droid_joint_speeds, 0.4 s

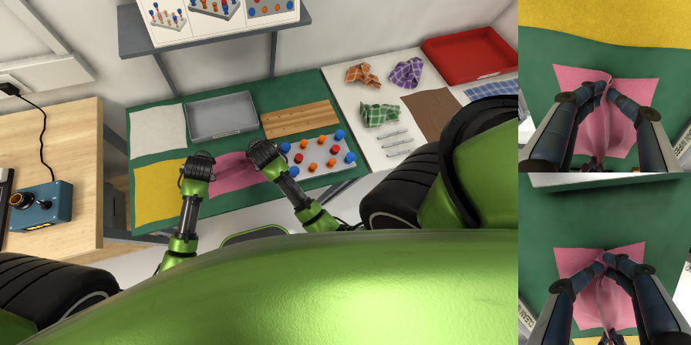R joints -24 -13 116 -16 -67 -155, 419 -100 838, -1 0 -100, -100 0 1, 0, tips 0 -9 146, 12 6 148, -12 5 147. L joints -24 -12 116 -17 -68 -154, 422 98 837, -1 0 -100, 100 1 -1, 0, tips 0 11 147, 12 -5 148, -12 -5 148. Torso joints 651. Base. Head -15 69. Camera 86 -14 1630, 35 -9 -93, -26 -97 0

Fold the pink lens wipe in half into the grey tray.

[0.00, 0.02, 0.13, 0.01, -0.15, -0.04, 1.00, 0.000, 0.000, 0.000, 0.000, 0.000, 0.000, 0.000, 0.000, 0.000, 0.00, 0.02, 0.14, 0.02, -0.15, -0.05, 1.00, 0.000, 0.000, 0.000, 0.000, 0.000, 0.000, 0.000, 0.000, 0.000, 0.000, 0.000, 0.000, 0.000, 0.00, 0.00]
